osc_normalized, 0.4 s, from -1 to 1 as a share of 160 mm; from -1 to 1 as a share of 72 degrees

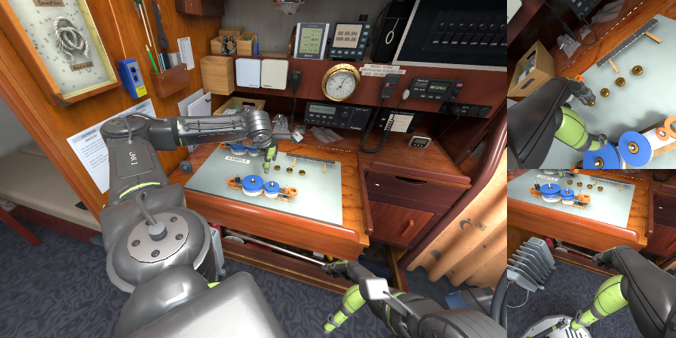R 281 141 63, -42 30 -86, 73 67 -12, 96, tips 15 -12 123, 21 106 124, 4 106 125, -13 107 122, -28 104 102. L 406 543 96, 1 2 -100, -74 -67 -2, 62, tips 15 -9 124, 23 -85 125, 6 -86 126, -10 -40 66, -22 -39 59. Base. Head 59 38. Camera 64 78 529, 40 67 -62, 86 -51 0

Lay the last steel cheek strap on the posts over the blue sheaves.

[0.002, 0.000, -0.001, 0.000, 0.000, 0.000, -1.00, 0.000, 0.000, 0.000, 0.000, 0.000, 0.000, 0.000, 0.000, 0.000, 0.000, 0.000, 0.000, 0.000, 0.000, 0.000, 0.581, 0.049, -0.021, -0.004, 0.003, -0.001, 0.28, -0.003, -0.071, 0.000, 0.000, 0.067, 0.000, 0.000, 0.070, -0.006, 0.000, 0.000, 0.000, 0.000, 0.000, 0.000, 0.000, 0.000, 0.000, 0.000, 0.000]
